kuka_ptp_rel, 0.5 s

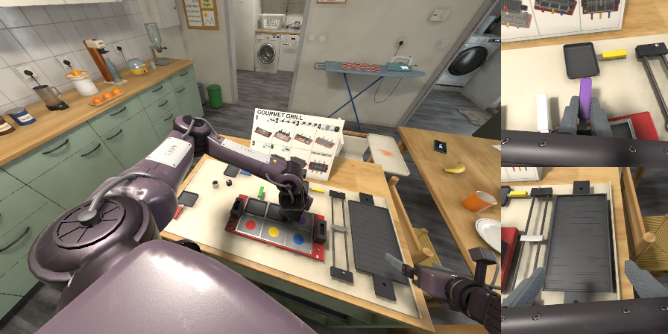R joints 3 60 -9 123 -57 -30 -98, 493 -236 144, 58 27 -77, 42 -91 0, 110. L joints 79 38 -103 107 -56 -51 -26, 542 125 86, 63 5 -78, 10 -100 1, 15. Torso joints 813. Base. Head 37 46. Camera 120 48 665, 55 42 -72, 60 -80 0

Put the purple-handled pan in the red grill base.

R: PTP_REL {A1 0.00, A2 0.00, A3 -0.03, A4 0.20, A5 -0.04, A6 -0.16, A7 0.14}
L: PTP_REL {A1 -5.14, A2 -13.30, A3 4.98, A4 -11.93, A5 -16.37, A6 -4.95, A7 21.13}
L: GRIP(0.2)
